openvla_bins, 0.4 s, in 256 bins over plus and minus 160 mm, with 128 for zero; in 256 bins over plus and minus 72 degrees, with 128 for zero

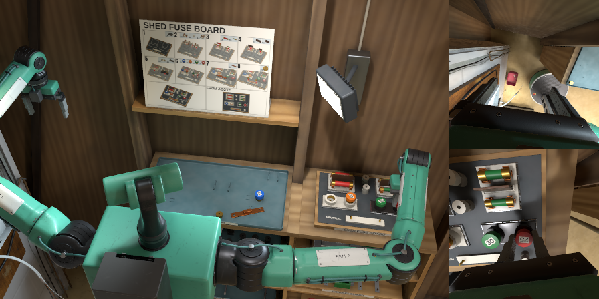R 608 184 1707, 2 71 70, 100 3 -6, 33. L -588 -124 1652, 2 72 69, 99 9 -12, 110. Base. Camera 1387, -2 -72 -69

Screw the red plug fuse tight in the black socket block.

128 128 128 128 128 128 100 128 128 128 128 128 128 255 128 128 128
